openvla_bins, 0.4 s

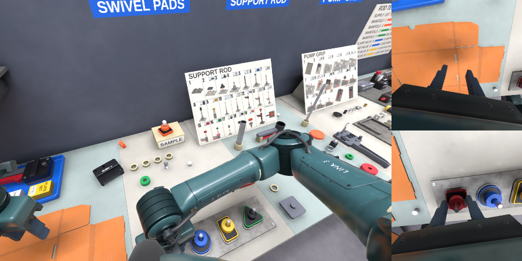R -60 294 428, 0 76 65, 87 -32 37, 44. L -365 227 391, -1 75 66, 100 -3 4, 44. Base. Camera 540, 0 -76 -65

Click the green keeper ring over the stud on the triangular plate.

122 93 115 128 129 129 102 128 128 128 128 128 128 103 128 128 128
